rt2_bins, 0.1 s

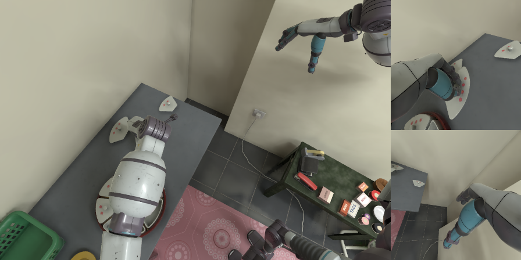R 597 -327 407, 0 0 -100, 100 0 0, 119, tips 21 -14 152, 30 130 154, 6 130 155. L 817 227 94, 1 -1 -100, -97 -24 -1, 7, tips 21 -42 153, 34 -69 155, 9 -70 154. Base. Camera 396 352 898, 34 -35 -87, -64 -77 7

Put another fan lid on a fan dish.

0 128 128 128 128 128 128 0 128 128 128 128 128 128 128 128 128 110 140 128 128 129 145 255 128 128 128 128 128 128 128 128 128 128 128 128
